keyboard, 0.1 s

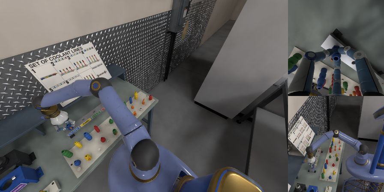R -509 664 332, 0 100 -1, 48 0 88, 18, tips 0 -17 146, 17 5 146, -11 12 145. Base. Camera 729, 0 74 67, 100 0 0

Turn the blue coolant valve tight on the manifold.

> a1 e3 x15 index -1 1 1 middle -1 -1 1
